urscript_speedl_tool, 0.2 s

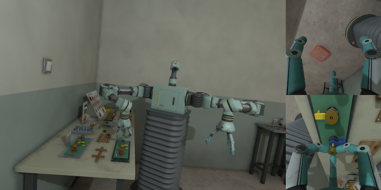R -89 426 1071, 2 98 21, -88 -8 47, 19, tips 0 -19 132, 14 8 132, -15 8 132. L 503 338 881, 0 100 0, -92 0 38, 142, tips 0 82 147, 71 -41 147, -71 -41 147. Base. Camera 488, 1 11 99, 99 -11 0

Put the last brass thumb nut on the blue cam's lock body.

speedl(in_tool([0.000, -0.002, 0.006, -0.15, -0.37, 0.00]), a=5) # right
rq_move(247) # right
set_thumb([0.000, 0.000, 0.000]) # right
set_index([0.000, 0.000, 0.000]) # right
set_middle([0.000, 0.000, 0.000]) # right
speedl(in_tool([0.000, 0.000, 0.000, 0.00, 0.00, 0.00]), a=5) # left
rq_move(0) # left
set_thumb([0.000, 0.000, 0.000]) # left
set_index([0.000, 0.000, 0.000]) # left
set_middle([0.000, 0.000, 0.000]) # left
set_base([0.000, 0.000, 0.00])
